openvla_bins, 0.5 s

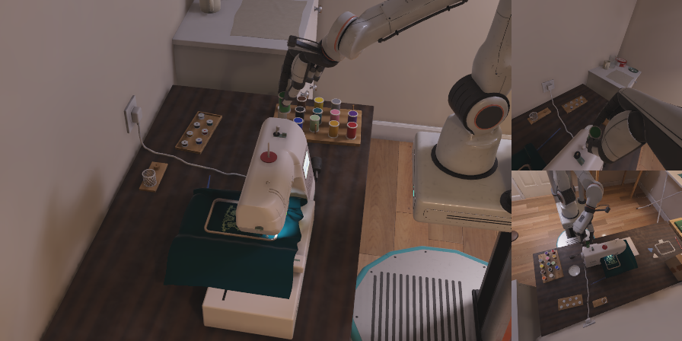R 74 -191 1702, -35 74 57, -15 -65 75, 12, tips 21 44 176, 22 91 178, 9 64 89, -14 61 80, -31 59 72. Base. Camera 2060, 0 -76 -65

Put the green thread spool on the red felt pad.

110 155 85 129 96 101 0 128 128 128 128 128 128 128 128 128 128 128 128 128 128 128 128 128 128
